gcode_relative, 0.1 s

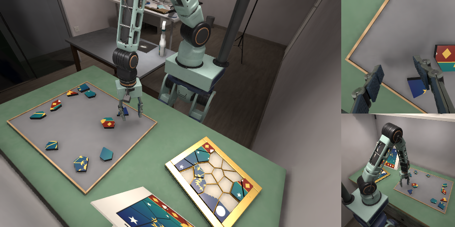R 391 -74 67, 0 1 -100, 83 -56 -1, 63. Base. Camera 754 327 628, -62 -33 -71, -56 82 11

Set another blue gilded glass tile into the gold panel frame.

G91 G1 X-2.1 Y-19.9 Z-4.1 A-0.3 B-0.4 C1.0 S63.5
